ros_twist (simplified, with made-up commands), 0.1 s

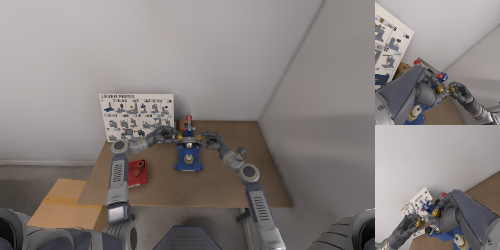R 483 -53 236, 29 95 -13, 95 -30 0, 8, tips 15 32 123, 15 66 125, 7 45 62, -10 43 56, -22 42 51. L 490 47 238, -19 -98 -12, -98 19 0, 9, tips 16 -30 124, 15 -62 125, 6 -45 63, -10 -43 56, -22 -42 51. Base. Head 0 49. Camera 111 3 751, 66 0 -75, 0 -100 0

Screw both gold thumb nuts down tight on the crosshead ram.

right_twist: {linear: {x: 0.000, y: 0.005, z: -0.001}, angular: {x: -0.01, y: 0.01, z: -0.46}}
right_gripper: {position: 0.000}
right_thumb: {thumb_x: 0.000, thumb_y: 0.000, thumb_z: 0.000}
right_index: {index_x: 0.000, index_y: 0.000, index_z: 0.000}
right_middle: {middle_x: 0.000, middle_y: 0.000, middle_z: 0.000}
right_ring: {ring_x: 0.000, ring_y: 0.000, ring_z: 0.000}
right_little: {little_x: 0.000, little_y: 0.000, little_z: 0.000}
left_twist: {linear: {x: 0.000, y: 0.000, z: 0.000}, angular: {x: -0.03, y: 0.03, z: -0.45}}
left_gripper: {position: 0.000}
left_thumb: {thumb_x: 0.000, thumb_y: 0.000, thumb_z: 0.000}
left_index: {index_x: 0.000, index_y: 0.000, index_z: 0.000}
left_middle: {middle_x: 0.000, middle_y: 0.000, middle_z: 0.000}
left_ring: {ring_x: 0.000, ring_y: 0.000, ring_z: 0.000}
left_little: {little_x: 0.000, little_y: 0.000, little_z: 0.000}
cmd_vel: {linear: {x: 0.000, y: 0.000}, angular: {z: 0.00}}
head: {pan: 0.00, tilt: 0.00}
